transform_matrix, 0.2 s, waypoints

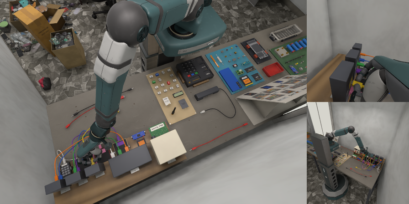R 414 -572 945, 57 -10 -82, -13 -99 2, 1, tips 15 35 107, 19 57 109, 7 45 62. Base. Camera 520 -355 1690, -33 18 -93, 40 92 3
matrix: 0.813 -0.135 0.567 0.414 -0.097 -0.991 -0.096 -0.572 0.574 0.023 -0.818 0.945; gripper: 0.001; thumb: 0.015 0.035 0.107; index: 0.019 0.057 0.109; middle: 0.007 0.045 0.062
base: 0.000 0.000 0.000

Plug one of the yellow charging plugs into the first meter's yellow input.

matrix: 0.818 -0.135 0.559 0.418 -0.106 -0.991 -0.084 -0.572 0.566 0.009 -0.825 0.946; gripper: 0.000; thumb: 0.022 0.057 0.094; index: 0.024 0.035 0.091
